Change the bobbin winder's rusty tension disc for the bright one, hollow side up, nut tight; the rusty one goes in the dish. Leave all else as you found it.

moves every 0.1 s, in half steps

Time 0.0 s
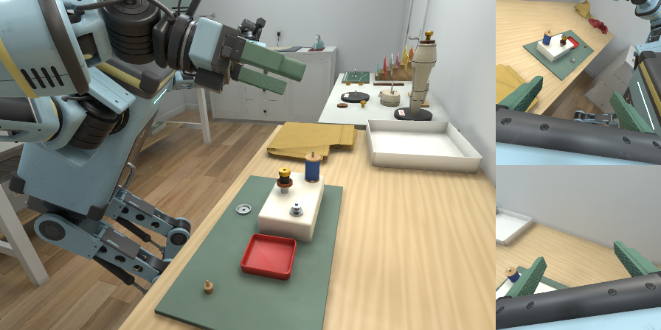C528 R513525349592538492506466406110e392513323 L499538488493544411404471493110e461559584

R500500500500500500491
R500504503513506501500
R500508508534514505489
R500512514554522508500
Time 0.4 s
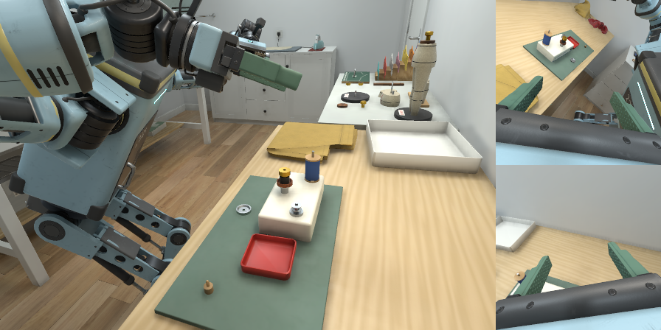C528 R513526350591541493500482402092e393514323 L499538488493544411404471493110e461559584

R502516516568532508492
R502518518578540509500
R500520523584544512491
R500522525585548514500
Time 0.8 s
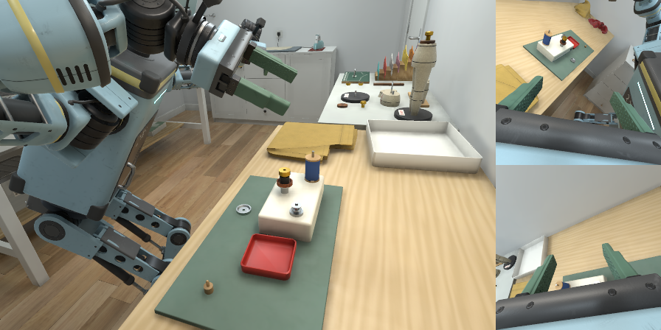C528 R513530355585552493469539413075e400516320 L499538488493544411404471493110e461559584

R502526527584552515491
R502528530581556518500
R500528531579560519491
R502528533576564519500
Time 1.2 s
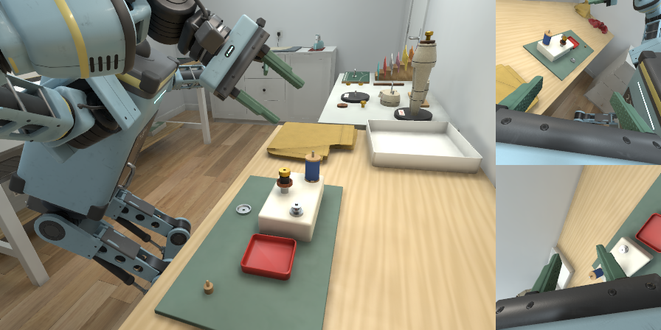C528 R514536361574567493434570471057e409511321 L499538488493544411404471493110e461559584

R502530533574566519491
R502530535571570522500e530440535
R502532535567574524492
R500532537561578524500
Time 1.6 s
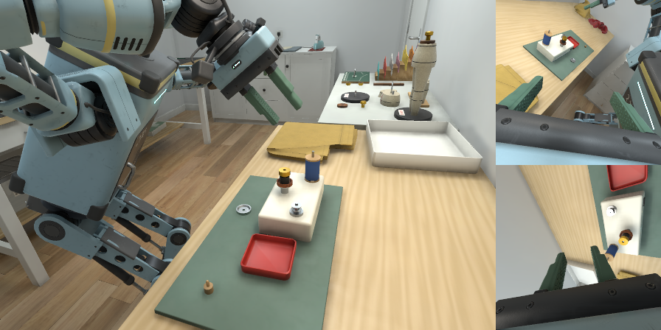C528 R514543368558581495429554544040e416499329 L499538488493544411404471493110e461559584

R500534537558580524500
R500534534555584524500
R502532533550586524500
R500532534544588524500e554486528
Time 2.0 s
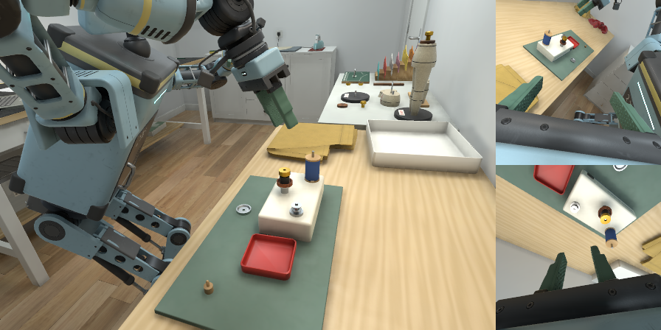C528 R514550376540592496470517594040e425489338 L499538488493544411404472493110e461559584

R500532534538590524500e560502517
R502534530534592522500e558508512
R502532530530594521500e557514511
R500530528527596521500e555520510
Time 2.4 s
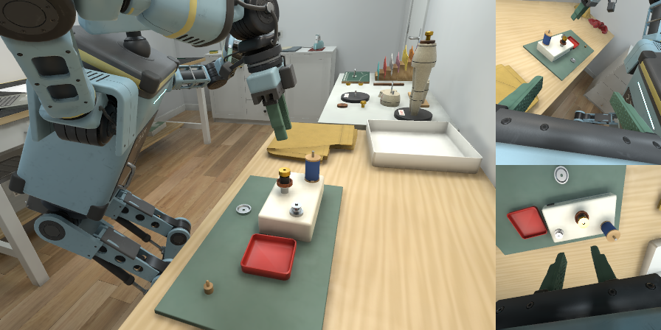C528 R514557383521598498539494592040e438490341 L499538488493544411404471493110e461559584

R502530527523598520500e551518511
R500528525519598518500e545516511
R500526523514598517500e542520508
R500524520510596515500e538520507
